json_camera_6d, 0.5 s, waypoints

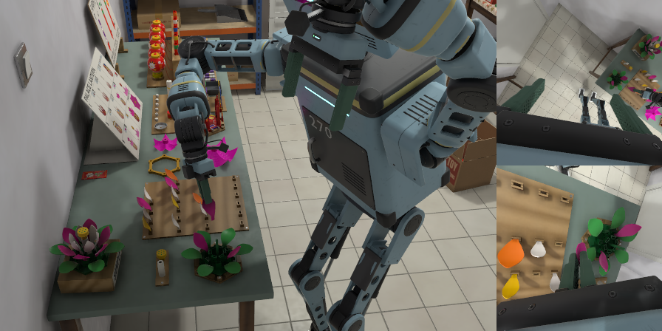R -119 96 1505, 21 94 28, 51 14 -85, 5. L 98 -93 803, -18 86 49, -52 -50 69, 110. Base. Camera 1084, 0 -81 -59
{"right": {"position": [-0.119, 0.096, 1.505], "rotation": [0.837, -0.319, 0.444, 0.506, 0.143, -0.850], "gripper": 0.005}, "left": {"position": [0.098, -0.093, 0.803], "rotation": [-0.833, 0.133, -0.536, -0.524, -0.500, 0.690], "gripper": 0.110}, "base": [0.000, 0.000, 0.000]}

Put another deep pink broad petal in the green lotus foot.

{"right": {"position": [-0.095, 0.156, 1.470], "rotation": [0.992, -0.071, 0.108, 0.121, 0.230, -0.966], "gripper": 0.000}, "left": {"position": [0.098, -0.093, 0.803], "rotation": [-0.833, 0.133, -0.537, -0.524, -0.500, 0.689], "gripper": 0.110}, "base": [0.000, 0.000, 0.000]}
